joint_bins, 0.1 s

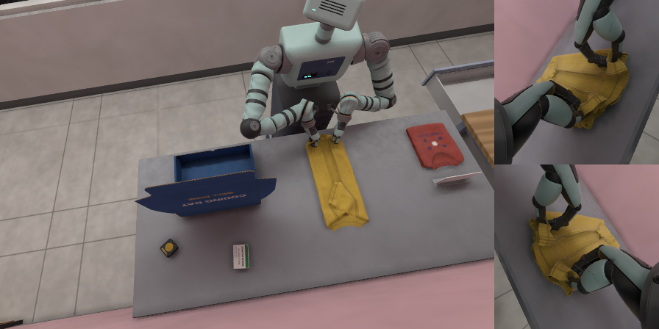R joints 79 42 -94 138 56 -103 132, 339 -39 815, 0 -1 -100, 93 37 -1, 3, tips 13 33 103, 18 48 104, 3 50 104. L joints 27 33 -50 142 46 -119 90, 340 73 816, 3 -1 -100, -94 34 -3, 1, tips 14 -36 103, 18 -49 104, 3 -50 105. Torso joints 206. Base. Camera 886 -379 1889, -40 0 -92, 12 99 -6

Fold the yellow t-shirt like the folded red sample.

130 129 129 129 130 128 128 0 128 128 128 128 128 128 128 128 128 129 127 130 128 131 125 129 0 128 128 128 128 129 128 128 128 128 128 128 128 128
